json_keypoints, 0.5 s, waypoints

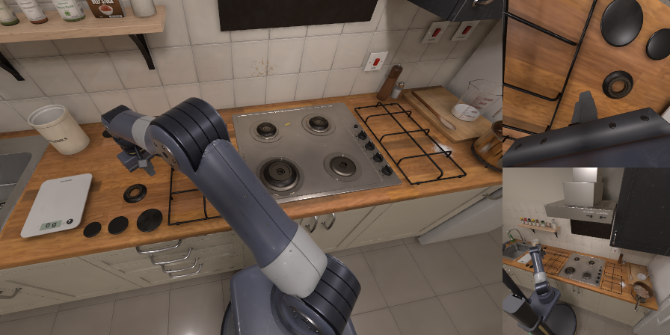R 515 403 79, 3 2 -100, -64 77 -1, 0. Base. Head -10 52. Camera 15 142 675, 61 -11 -79, -17 -99 0
{"arm": {"points": [511.4, 400.5, 199.2, 521.7, 394.8, 79.3, 508.8, 410.2, 79.2]}, "base": [0.0, 0.0, 0.000], "head": [-0.173, 0.906]}

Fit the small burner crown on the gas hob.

{"arm": {"points": [489.8, 481.4, 193.8, 497.1, 474.9, 73.8, 482.3, 488.4, 73.8]}}
